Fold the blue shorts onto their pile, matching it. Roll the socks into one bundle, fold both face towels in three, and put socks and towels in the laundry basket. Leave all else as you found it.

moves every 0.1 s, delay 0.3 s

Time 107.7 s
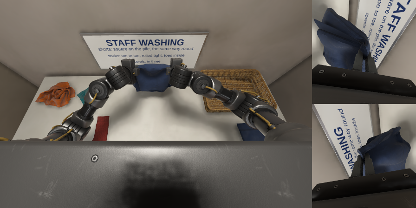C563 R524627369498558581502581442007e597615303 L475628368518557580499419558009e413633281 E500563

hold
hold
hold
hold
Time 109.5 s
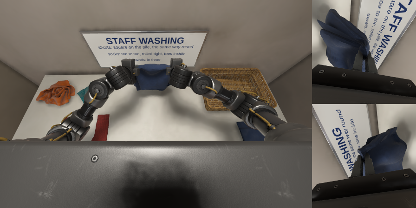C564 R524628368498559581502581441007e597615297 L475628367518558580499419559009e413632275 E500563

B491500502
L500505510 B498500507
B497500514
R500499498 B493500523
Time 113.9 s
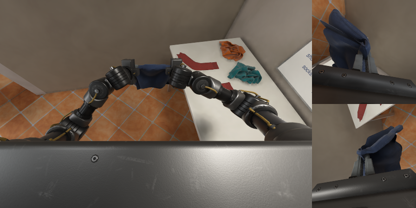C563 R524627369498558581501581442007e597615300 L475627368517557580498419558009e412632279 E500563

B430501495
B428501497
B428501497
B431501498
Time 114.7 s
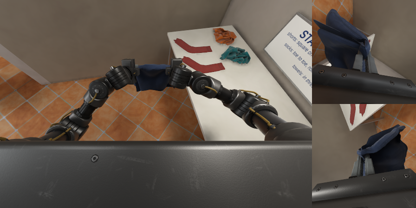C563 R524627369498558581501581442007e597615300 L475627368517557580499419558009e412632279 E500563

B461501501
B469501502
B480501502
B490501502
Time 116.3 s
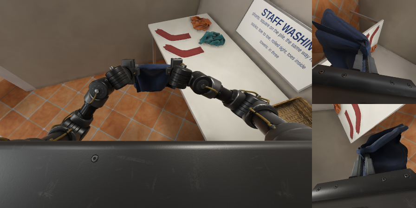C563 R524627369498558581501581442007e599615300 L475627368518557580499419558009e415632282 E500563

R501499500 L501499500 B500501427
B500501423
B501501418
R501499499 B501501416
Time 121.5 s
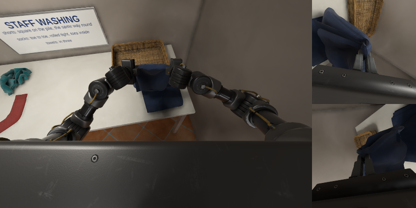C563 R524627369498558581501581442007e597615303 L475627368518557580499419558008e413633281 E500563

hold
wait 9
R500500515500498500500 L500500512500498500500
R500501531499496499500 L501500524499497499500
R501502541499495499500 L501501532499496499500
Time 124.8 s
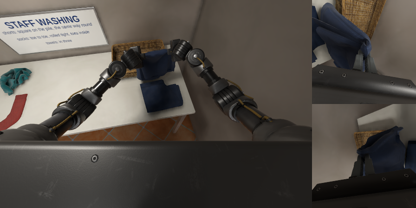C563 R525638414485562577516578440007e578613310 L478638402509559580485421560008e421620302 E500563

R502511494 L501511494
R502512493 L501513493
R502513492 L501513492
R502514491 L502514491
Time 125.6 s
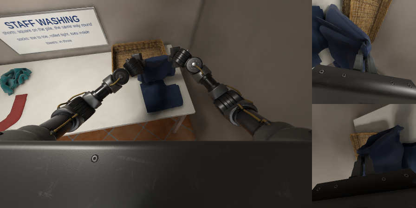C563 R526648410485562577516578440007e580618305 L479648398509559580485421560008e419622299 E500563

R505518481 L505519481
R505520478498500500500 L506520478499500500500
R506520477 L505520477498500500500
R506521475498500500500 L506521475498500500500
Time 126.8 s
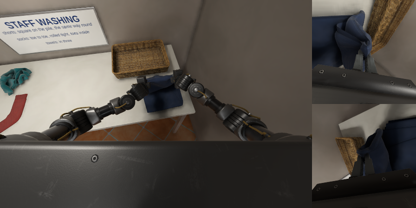C563 R533671386486566574517575436007e593629288 L485671373511562577484424563008e416629288 E500563

R506519477 L506519477
R506519478e510504486 L506519477
R506520477 L506519477
R506518478 L506518478
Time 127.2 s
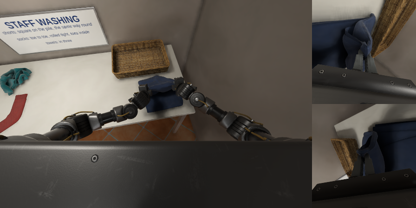C563 R535678377486566574516575436007e596632281 L488679365510563577484425564008e417632284 E500563

R505518478 L506518479
R506517479 L505518479
R506517480 L505517479
R505516481 L505515481
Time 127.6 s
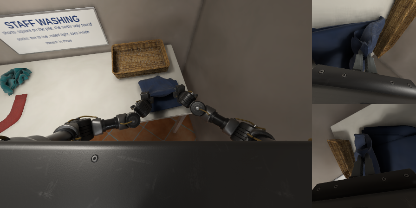C563 R537686368486566574516575436007e599633275 L490686356511563577484425564008e419634281 E500563

R504515482e505502490 L505515482
R504514484 L504513484
R504512486 L503512485
R503511486 L503511486
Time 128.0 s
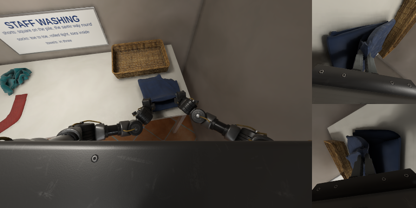C563 R539692361486566574517575436007e601635270 L492692349511563577484425564008e422637277 E500563

R503509488 L503510488
R502506492 L502506492
hold
hold
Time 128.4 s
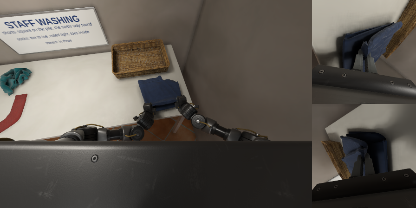C563 R540696356486566574517575436007e602635266 L493696344511563577484425564008e424638274 E500563

hold
R501501497 L500501497
R502502494 L501502494
R503503491 L503503491
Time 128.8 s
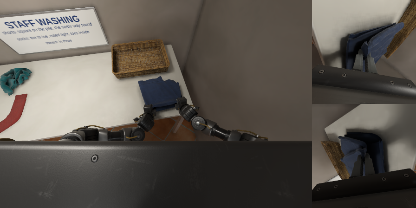C563 R541697355486566574517575436007e602636266 L493697343510563577484424564008e425639273 E500563

R503503490 L503503490
R503503490 L503503490
R503502492499500500504 L502502492500500500503
R501500496 L502500496
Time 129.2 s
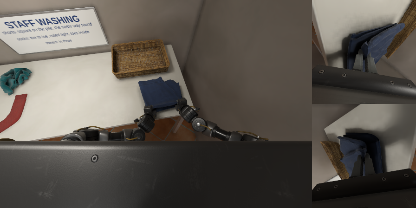C563 R542698353486565574516576437007e603636264 L494698340510563577484424564008e425639272 E500563

R500498500500500500510 L500498500499500500514
R499497503 L499497503
R499496504500500500511 L499496504500500500510
R499495504 L499496504
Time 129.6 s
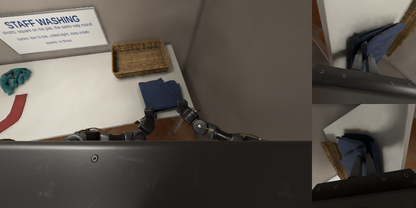C563 R542698351486566574516575436021e604636263 L495698338510563577484425564022e426640271 E500563

R499496502 L499496502
R501497497 L500497497
R502498490e506498496 L502498490
R503498484 L503499484
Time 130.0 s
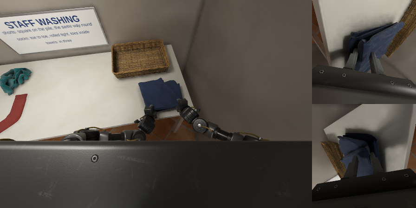C563 R542697352486566574517575436032e604636263 L494697340511563577484425564032e425639272 E500563

R504498480 L504498480
R504498479 L505498479
R504499479 L505498479
R504499482 L504499482e505502494
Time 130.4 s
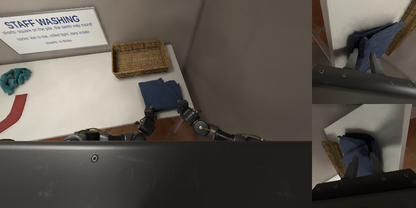C563 R543696347486566574517575436032e607635261 L495696335511563577484425564032e426640270 E500563

R503498485 L503498485e504502496
R502492490 L502493490e503501499
R501486493 L501486493
R501479496e509495500 L501479495e502501496
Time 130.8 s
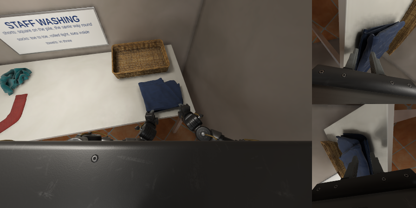C563 R545696340486566574517575436032e609635256 L497696328511563577484425564032e427641267 E500563

R501476496e509494501 L501476495e504503490
R501476496 L501476495e505505485
R501480496 L500480496e506505484
R500488497 L500488498e504504488
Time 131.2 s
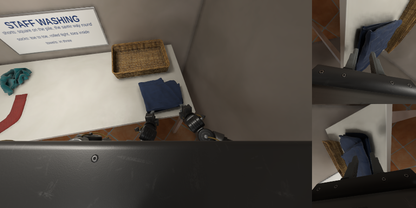C563 R545688338486566574516575436032e613633255 L498689325511563577484425564032e428642265 E500563

L500495500
hold
R500500501
hold
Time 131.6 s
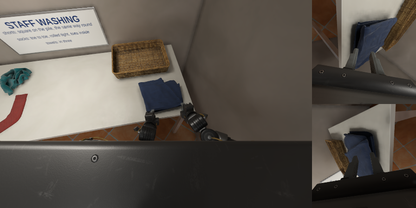C563 R545683337486566574517575436032e614633255 L498683324511563577484425564032e430643261 E500563

R500499500500499499500 L498500500499501500500
R500499500500497497500 L494500500498502501500e491499499
R501499500500495495500 L490500501496504503503e485498499
R501499501499494493500 L487501500495506503500e480497502
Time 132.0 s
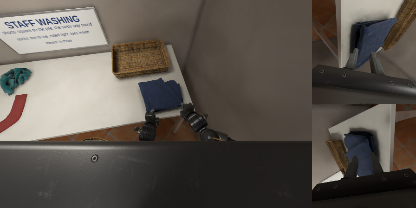C563 R545683337486566574517575436032e614633255 L498683324511563577484425564032e429643261 E500563

R501499500499493493503 L485501501495507504500
R501499500499492492500 L484501501495508504500
R501498500499492492500 L484500501494508505500
R501498500499492491500 L483500501493509505500
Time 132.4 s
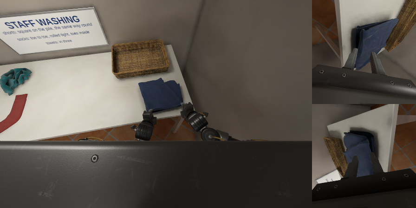C563 R545683337486568572528573437032e616631257 L493683324513568572492428569035e422642262 E500563

R502498500499491491500 L481501501493509505500
R502498501499490490500 L479501501493510505500
R502498501499490489500 L479501500492510505503
R502498500499490489500 L479500500492510506500
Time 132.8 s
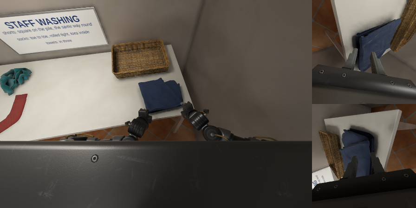C563 R546682337486570570542568440035e617629259 L486684325516575565504434575035e411639265 E500563

R502498500499489489503 L479500500492511506500
R502498500499489489500e507491512 L479499501492511506500e505512456
R502498500498489489500 L478500500492511506500e526519450
R503498500498490490500 L478501500492511506500e546521456
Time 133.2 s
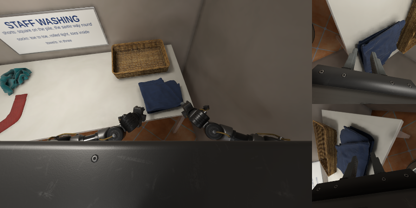C563 R547681337487573567560560447035e620627262 L479684325518582555519443580038e400636260 E500563

R503498500499491490500 L476501501493510506500e564520467
R502498501499491490500 L477501501493510506500e577517481
R502498501499491491500 L478500502493509506500e590511498
R502498501499492492500 L482500500494508505500e593502507
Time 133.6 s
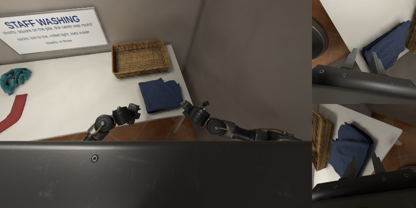C563 R548681337488576564574550455038e622624267 L470684326519588543534453581038e415644243 E500563

L491502498496505503500e567498502
L498501498498502502500e537498493
Le516499487
Le508499486
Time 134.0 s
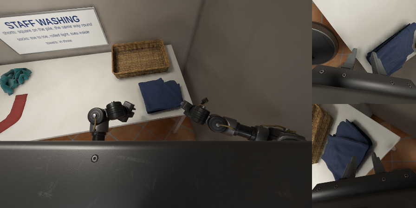C563 R548680337490577562583541463038e622623269 L463685325518592535545461581038e446646242 E500563

L500499501e503500485
Le501500486
Le500500487
Le499499488
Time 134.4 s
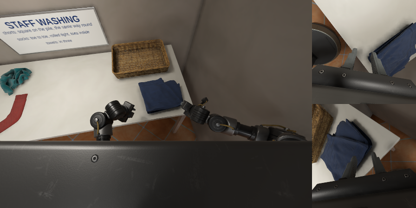C563 R549680337490577562583541463038e623623270 L463684325517593534545462581038e452645237 E500563

hold
Le498500490
hold
Le498500491
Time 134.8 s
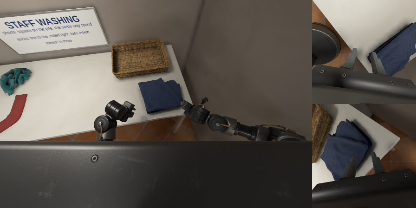C563 R548680337490577562583541463038e622623269 L463684325517593534545462581038e452645233 E500563

hold
R501499500500498498503 L495500499499502501503
R501499500499494494500 L486500500496506504500e501500509
R502498501499490490500 L478500501493509506500e500501516
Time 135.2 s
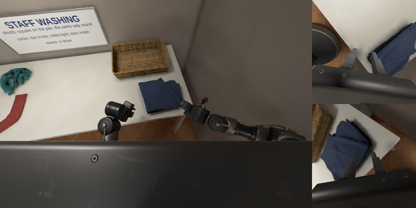C563 R548680337490577562583541463038e622623269 L463684325517593534545462581038e453645230 E500563

R502498501498489488500 L476500501492511506500e495502520
R502498501498489488500 L475500501492510506500e494502520
R502498501499490489500 L477500500492510506500
R503498500499490490500 L477500500492510507500
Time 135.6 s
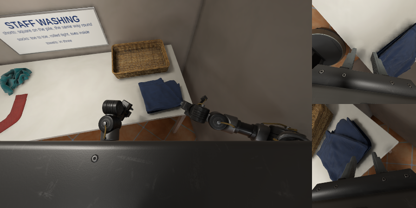C563 R549679337492579561591531471041e623621272 L456684325514596525555471578041e453645235 E500563

R502498499499490490500 L478500500492510506503
R502498500499491491503 L479499501493509505500
R502499501499492491500 L480499501494508505500
R502499501499492492500 L482500500494508505500
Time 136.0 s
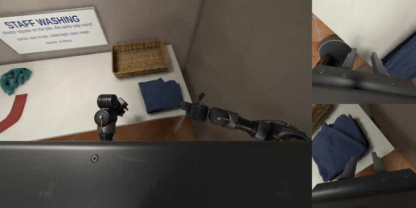C563 R550678338495581559597517484041e622621274 L448684325509599513568484572044e450646242 E500563

R502498500499493492500 L483500500495507504500
R501498500499493493500 L484499500495506504500
R501499500499494494500e496502502 L486499500495506504500
R501499500499496495500 L490499501
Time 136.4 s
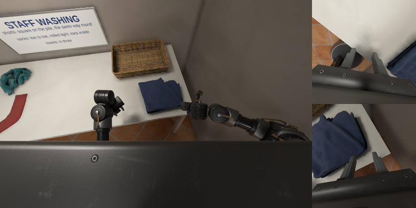C563 R551678338498582557600506495044e621621274 L441684325504600505576494565044e446646247 E500563

L495500500498502501500
R500500500
L500500500
hold
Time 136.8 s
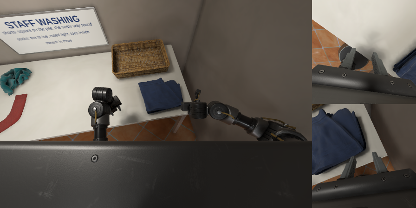C563 R551677338500583556600499500044e619623274 L436684325501600500579499561044e443645250 E500563

hold
B500500503
B500500508
B500500516
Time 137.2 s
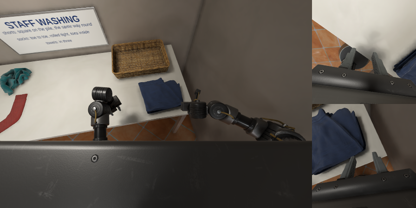C563 R551677338500583556600499500044e619623275 L436684325501600500579500561044e443645250 E500563

B500500523
L499500499 B500500529
R499500500500499500500 B500500535
B500500542
